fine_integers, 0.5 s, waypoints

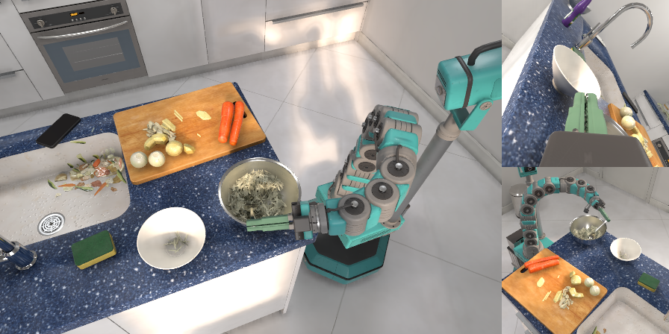R 581 232 987, 93 -33 -17, -13 -72 68, 1. Camera 711 583 1695, -21 -57 -79, -94 35 0
58083,23232,98719,19523,4185,14330,145

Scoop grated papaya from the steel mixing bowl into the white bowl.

57844,22280,97920,19010,4926,13767,0
